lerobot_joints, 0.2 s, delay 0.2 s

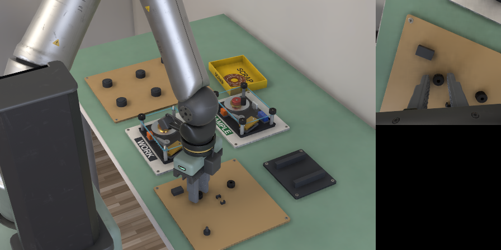R joints 62 36 -39 140 65 24 -5, -1 -319 822, 0 0 -100, 45 -89 0, 27. Torso joints 528. Base. Camera -770 94 1657, 71 -36 -60, -46 -89 -2
{"j1.pos": 62.0, "j2.pos": 36.0, "j3.pos": -38.7, "j4.pos": 140.1, "j5.pos": 65.3, "j6.pos": 23.8, "j7.pos": -5.1, "grip.pos": 24, "t1.pos": 528.3, "forward.pos": 0.0, "left.pos": 0.0, "turn_left.pos": 0.0}

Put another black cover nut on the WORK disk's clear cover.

{"j1.pos": 62.4, "j2.pos": 36.2, "j3.pos": -38.1, "j4.pos": 140.1, "j5.pos": 66.0, "j6.pos": 23.5, "j7.pos": -5.7, "grip.pos": 24, "t1.pos": 528.3, "forward.pos": 0.0, "left.pos": 0.0, "turn_left.pos": 0.0}
